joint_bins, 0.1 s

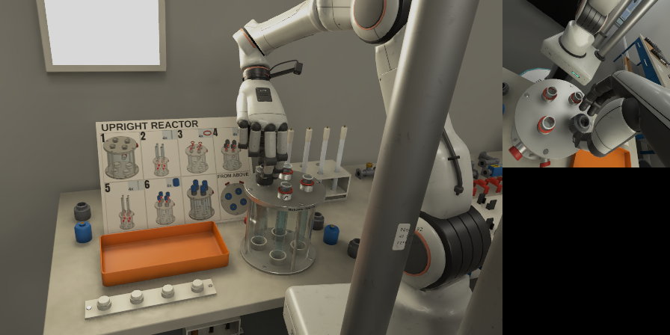R joints -22 22 89 -36 130 150, 458 182 241, 1 1 -100, -100 -6 -1, 46, tips 21 33 176, 34 100 178, 9 100 178, -14 59 88, -31 56 79. Torso joints 494. Base. Camera -405 374 642, 89 -16 -42, -15 -99 7

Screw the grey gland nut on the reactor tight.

119 127 130 109 129 98 86 128 128 128 128 128 128 128 128 128 128 128 130 128 128 128 128 128 128 128
